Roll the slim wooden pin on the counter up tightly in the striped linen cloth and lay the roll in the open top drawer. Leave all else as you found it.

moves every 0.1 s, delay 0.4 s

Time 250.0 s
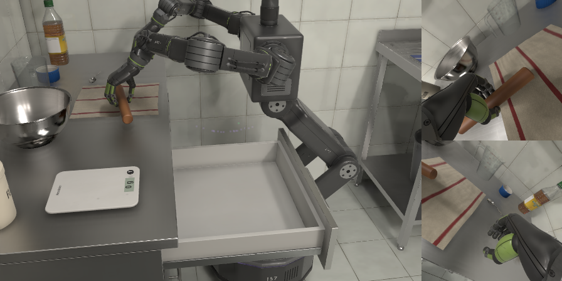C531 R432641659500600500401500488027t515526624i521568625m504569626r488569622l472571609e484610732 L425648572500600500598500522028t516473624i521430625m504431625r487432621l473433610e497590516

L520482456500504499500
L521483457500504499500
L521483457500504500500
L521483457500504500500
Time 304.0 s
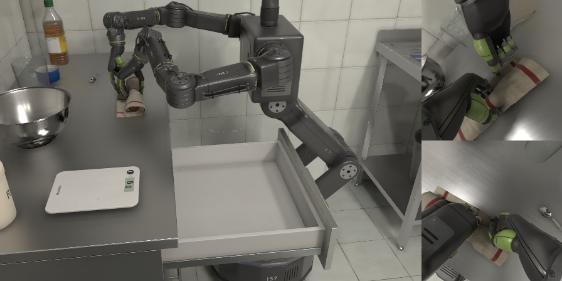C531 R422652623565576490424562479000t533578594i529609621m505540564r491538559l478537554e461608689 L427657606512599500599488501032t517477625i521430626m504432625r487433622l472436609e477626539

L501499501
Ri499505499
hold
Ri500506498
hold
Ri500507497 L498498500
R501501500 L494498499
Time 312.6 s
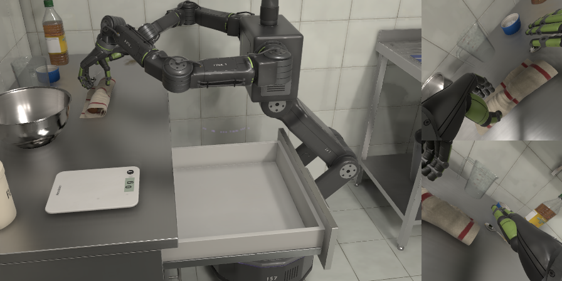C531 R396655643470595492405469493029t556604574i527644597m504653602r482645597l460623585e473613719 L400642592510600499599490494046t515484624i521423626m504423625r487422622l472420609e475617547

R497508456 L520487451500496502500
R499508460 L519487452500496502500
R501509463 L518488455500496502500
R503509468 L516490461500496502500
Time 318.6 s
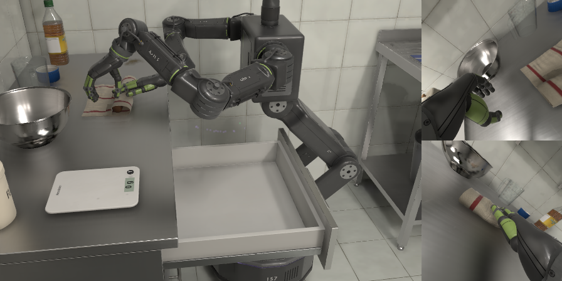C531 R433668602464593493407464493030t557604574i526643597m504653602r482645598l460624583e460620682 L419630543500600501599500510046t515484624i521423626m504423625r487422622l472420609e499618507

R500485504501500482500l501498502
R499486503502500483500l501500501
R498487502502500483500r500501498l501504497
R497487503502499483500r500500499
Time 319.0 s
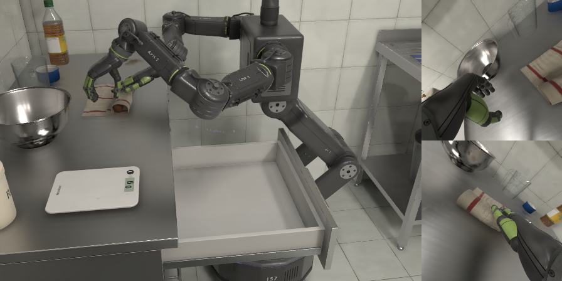C531 R434662603486599494401486493029t556604574i527642598m504653602r482644600l459618588e460615684 L419630543500600501599500510046t515484624i521423626m504423625r487422622l472420609e499618507

R497487504502499484500r500499501l500504496
R496488503501500484500r500499501l500503497
R495488503501500483500
R495489503502499483500
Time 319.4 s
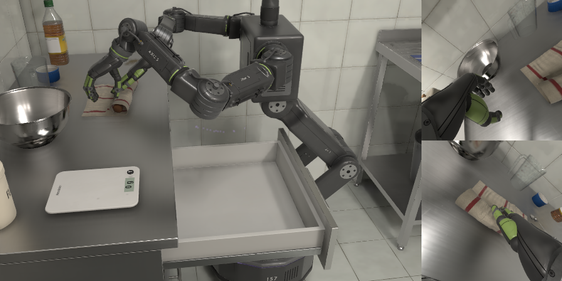C531 R435657604513599497401513493030t556604574i527643597m504653602r482646597l460618590e460612684 L419630543500600501599500510046t515484624i521423626m504423625r487422622l472420609e499618507

R494489503502499484500
R494490503502499484500
R495491504501499484500
R501494503501499490500e502494489
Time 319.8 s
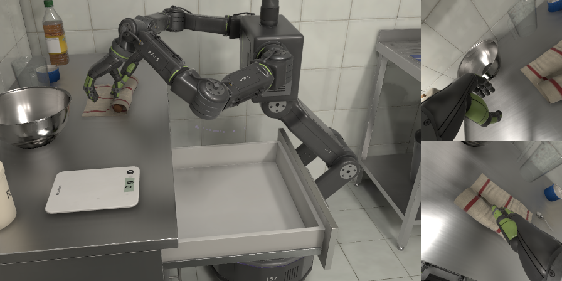C531 R433651605538592500408538493030t556604574i527643597m504653602r482645597l460622585e460610680 L419630543500600501599500510046t515484624i521423626m504423625r487422622l472420609e499618507

R508497503e501492500
R512498503
R512499502
R511498502
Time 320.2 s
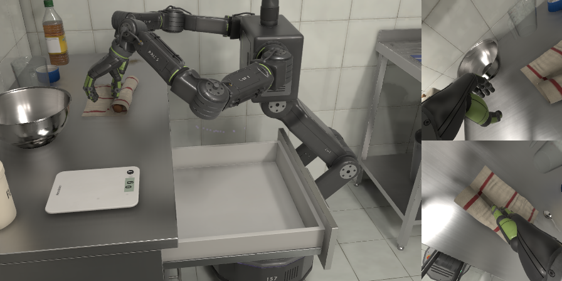C531 R431647606561579503421561493030t556604574i527643597m504653602r482645597l460623585e460609671 L419630543500600501599500510046t515484624i521423626m504423625r487422622l472420609e499618507

R511499502e501495507
R511499502e501494506
R512498502e501495506
R512499502e501497506
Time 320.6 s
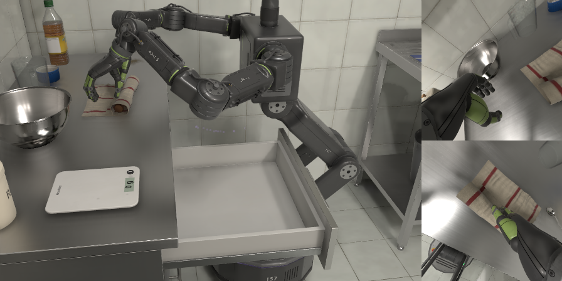C531 R435646607563578504422563493030t556604574i527644596m504653602r482645597l460623585e460607673 L419630543500600501599500510046t515484624i521423626m504423625r487422622l472420609e499618507

R511499502
R510499502
R510498501
R507498501
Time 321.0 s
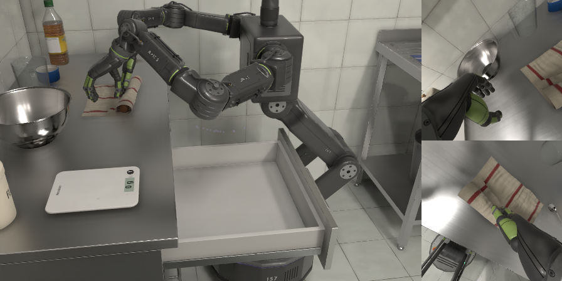C531 R440646607562578504422563493030t556604574i527644596m504653602r482645597l460623585e461605676 L419630543500600501599500510046t515484624i521423626m504423625r487422622l472420609e499618507

Ri500499501
hold
hold
Ri499499501
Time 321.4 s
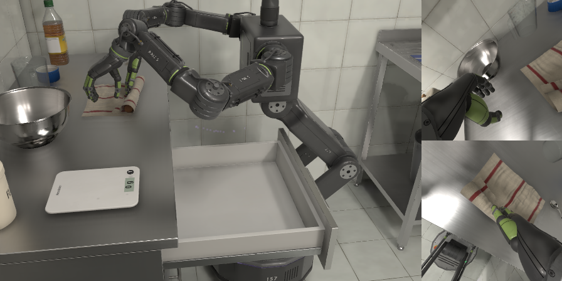C531 R444646607562578504422562493030t556604574i527644596m504653602r482645597l460623585e461604679 L419630543500600501599500510046t515484624i521423626m504423625r487422622l472420609e499618507

hold
R501500501
Ri500500501
R502500502
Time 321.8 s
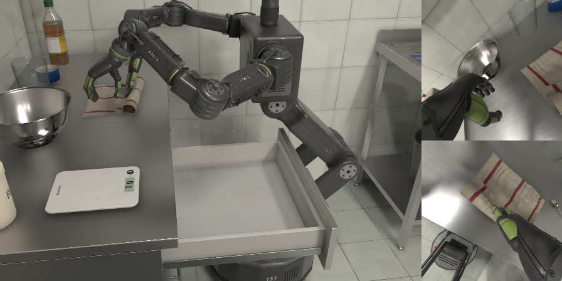C531 R445646608562578504422562493030t556604574i527643596m504653602r482645597l460623585e461604679 L419630543500600501599500510046t515484624i521423626m504423625r487422622l472420609e499618507

hold
hold
Ri500498502
R501500501499501500500
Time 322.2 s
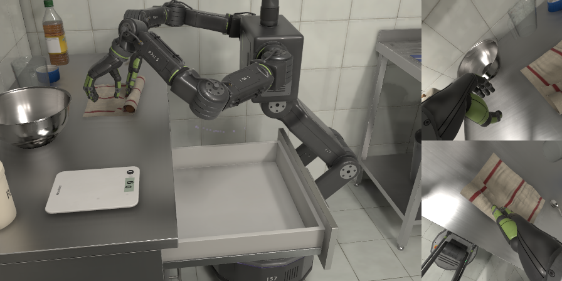C531 R445646607562578504422562493030t556604574i526644596m504653602r482645597l460623585e461604679 L419630543500600501599500510046t515484624i521423626m504423625r487422622l472420609e499618507

R501502500499501506500
R502505499499502514500
R503508499498502518500
R505510499498502518500i500501499
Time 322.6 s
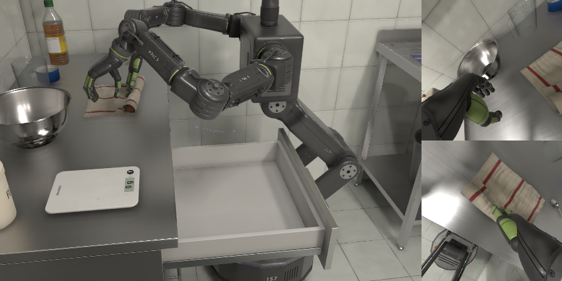C531 R445646608562578504422562493030t556604574i527644597m504653602r482645597l460623585e461604679 L419630543500600501599500510046t515484624i521423626m504423625r487422622l472420609e499618507

R505511499498502518500
R504512499498502518500
R503512499498502518500
R503512499498502518500
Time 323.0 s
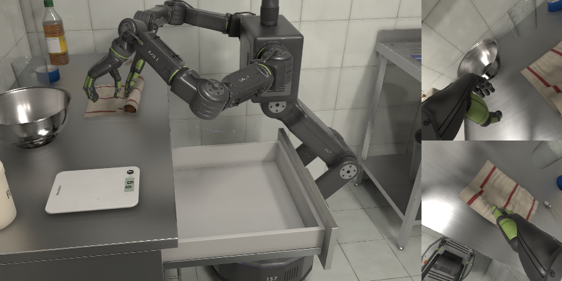C531 R445649607548588501412548494029t556604574i527642598m504653602r482645597l460623585e461603683 L419630543500600501599500510046t515484624i521423626m504423625r487422622l472420609e499618507

R502513499499502518500
R501513499499501518500
R500513499499501518500
R499513499499502517500
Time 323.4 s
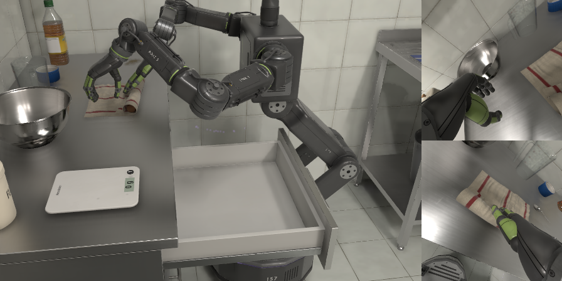C531 R445655606522598497402521496030t556604574i527643597m504653602r482645597l460623585e462603686 L419630543500600501599500510046t515484624i521423626m504423625r487422622l472420609e499618507

R498514499498502517500
R497514499498501517500
R499510499499500512500
R501506500
